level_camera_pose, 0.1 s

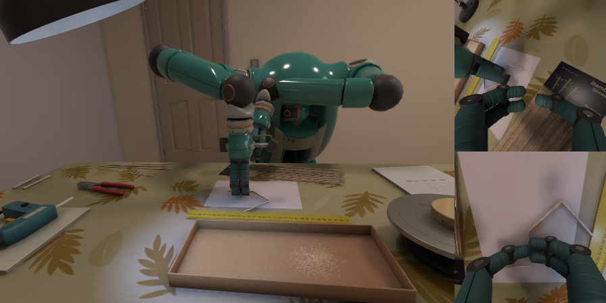R 20 261 574, -1 100 1, -14 1 -99, 0, tips 0 -8 130, 12 6 131, -12 6 131. L 40 220 688, -38 78 -51, -25 44 86, 13, tips 0 15 129, 12 -14 131, -12 -14 131. Camera 266, -2 27 96, 100 6 0
R505565394499600501486501401000t500500500i500500500m500500500 L510555422462578449475544586013t500500500i500500500m500500500

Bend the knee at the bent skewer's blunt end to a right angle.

R505566394499600501486501401000t500504497i500497498m500497498 Lt500500499i500500499m500500499
